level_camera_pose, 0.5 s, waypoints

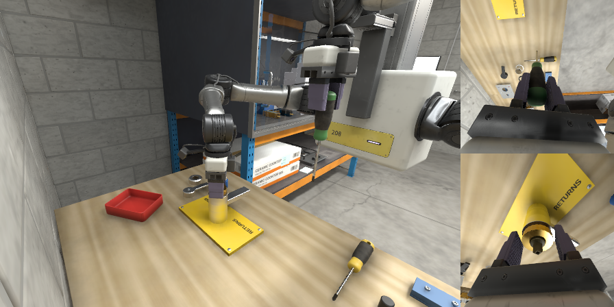R -31 312 541, 0 100 0, 6 0 100, 58. L 194 60 454, 2 100 -1, 90 -1 44, 28. Base. Camera 426, 1 36 93, 100 -2 0
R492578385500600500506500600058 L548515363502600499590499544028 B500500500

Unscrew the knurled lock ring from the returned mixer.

R492578385500600500594500535058 L548515363502600499590499544000
